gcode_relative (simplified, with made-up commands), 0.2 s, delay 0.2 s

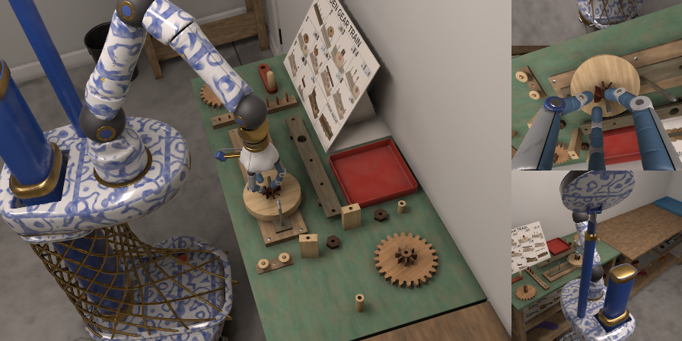R 431 -146 948, 0 1 -100, 58 82 1, 22, tips 0 -15 146, 19 11 149, -18 11 148. Base. Camera 488 -1097 2092, -5 66 -75, 99 -8 -13

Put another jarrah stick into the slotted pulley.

G91 G1 X3.4 Y33.2 Z23.0 A-0.1 B-0.2 C-1.1 S14.2
M100 (index) -2.4 -1.9 -0.8
M100 (middle) 1.7 -1.1 -1.0
